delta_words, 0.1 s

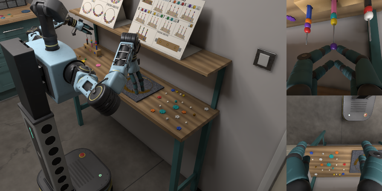R -56 635 974, 0 100 0, -67 0 74, 112, tips 19 -66 131, 19 66 131, -19 66 131, -19 -66 131. L -415 721 1889, 76 54 37, -44 1 90, 9, tips 19 12 131, 19 -14 131, -19 -8 129, -19 7 129. Base. Camera 1706, 0 58 81, 100 -1 0

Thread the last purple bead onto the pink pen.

R right 0m500500500r500500500 L down 3 close 9t500497499i500505498m500501500r500500499 B500500500
